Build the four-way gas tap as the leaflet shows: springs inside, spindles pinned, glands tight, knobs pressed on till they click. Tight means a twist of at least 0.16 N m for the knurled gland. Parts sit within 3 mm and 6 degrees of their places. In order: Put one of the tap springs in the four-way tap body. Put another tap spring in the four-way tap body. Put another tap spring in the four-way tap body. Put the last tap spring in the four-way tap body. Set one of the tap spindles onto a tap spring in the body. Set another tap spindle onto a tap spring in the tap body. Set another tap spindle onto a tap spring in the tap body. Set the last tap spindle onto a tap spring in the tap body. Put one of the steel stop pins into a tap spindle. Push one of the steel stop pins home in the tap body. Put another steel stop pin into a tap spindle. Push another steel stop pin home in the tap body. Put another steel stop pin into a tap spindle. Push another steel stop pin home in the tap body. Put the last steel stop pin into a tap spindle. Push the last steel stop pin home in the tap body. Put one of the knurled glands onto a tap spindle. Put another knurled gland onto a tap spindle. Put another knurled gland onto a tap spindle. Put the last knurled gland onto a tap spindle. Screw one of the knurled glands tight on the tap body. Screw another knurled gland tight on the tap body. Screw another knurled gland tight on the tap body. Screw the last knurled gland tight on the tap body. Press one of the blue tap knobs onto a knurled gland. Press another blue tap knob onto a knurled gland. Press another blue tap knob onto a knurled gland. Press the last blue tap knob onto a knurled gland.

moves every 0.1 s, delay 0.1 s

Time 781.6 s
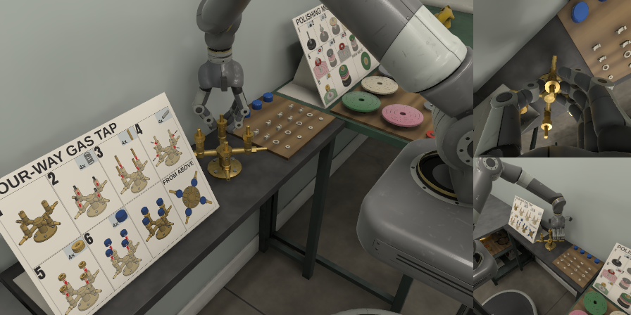C537 R494650490501600499598500518024t500475675i530517676m500523678r470518676e527526415

Rr500499500
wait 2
R501500501500509500500
R501500500500519500500
R501500500500529500500
R501500500500537500500
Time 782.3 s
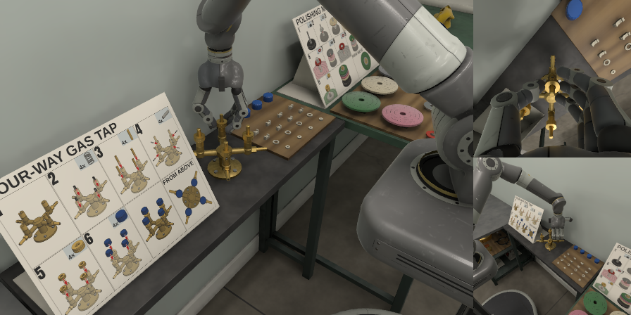C537 R493650489500600499600500498024t500476675i530517676m500523678r470518677e525527414

R501500500500540500500
R501500500500541500500
R501500500500541499500
R501500500499540499500
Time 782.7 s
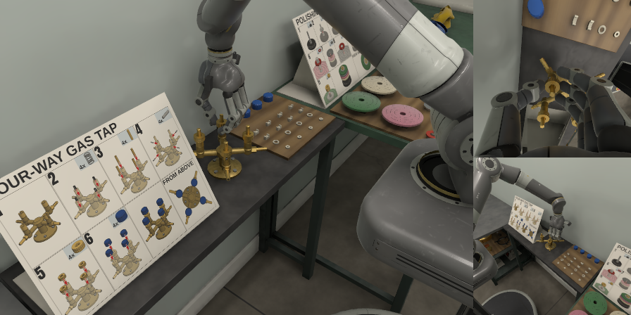C537 R493650490499600499580500440024t500476675i530517676m500523678r470517677e522530410

R501500500500540500500
R501500499500541500500
R501500499500541500500
R501500500500541500500
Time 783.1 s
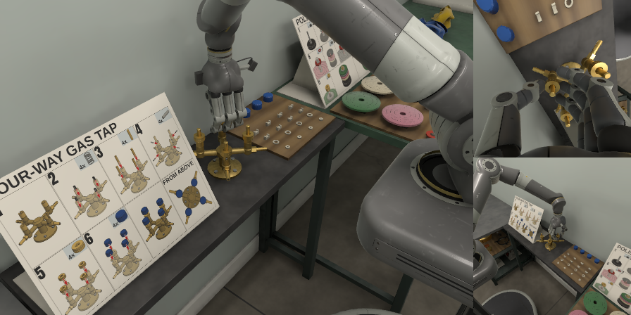C537 R493650490499600499529499404024t500476675i530517676m500523678r470517677e519532408

R501500499500540500500
R501500499499540500500
R501500499499540500500
R500500499500540500500
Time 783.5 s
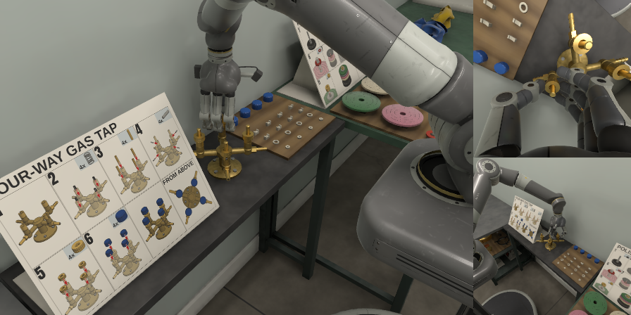C537 R493650490498600499466499406024t500476675i530517676m500523678r470517677e517535406

R500500499500540499500t500508498
R500500499500541499500m500492498
R500500499500541500500
R500500499500540500500
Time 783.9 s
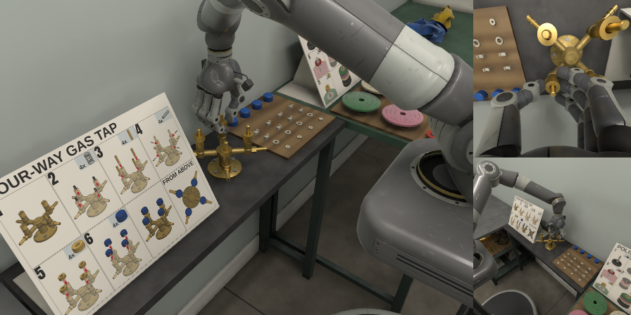C537 R493650490499600500417499444024t500476675i530517676m500524678r470517677e515537404

R499500500499540500500
R499500500499540500500
R499500500500541500500
R499500500500541500500
